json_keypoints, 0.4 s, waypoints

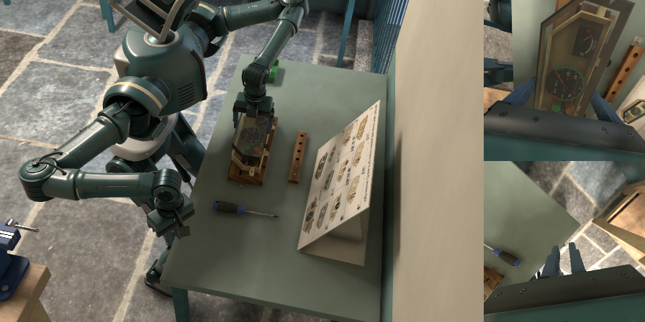R 268 -453 151, 0 0 -100, -46 -89 0, 19. L 301 57 105, 0 -1 -100, 99 16 0, 100. Base. Camera 668 -1096 1256, -22 64 -74, 93 35 3
{"right": {"points": [268.0, -452.8, 270.8, 276.5, -435.9, 150.8, 258.5, -470.1, 150.9]}, "left": {"points": [301.7, 58.4, 225.5, 360.5, 67.0, 105.2, 242.3, 48.0, 105.7]}, "base": [0.0, 0.0, 0.000]}

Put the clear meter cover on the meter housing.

{"right": {"points": [267.9, -452.9, 270.9, 276.5, -436.0, 150.8, 258.5, -470.2, 151.0]}, "left": {"points": [303.1, 56.0, 222.4, 360.1, 64.1, 102.2, 245.6, 45.7, 102.7]}, "base": [0.0, -0.2, 0.000]}
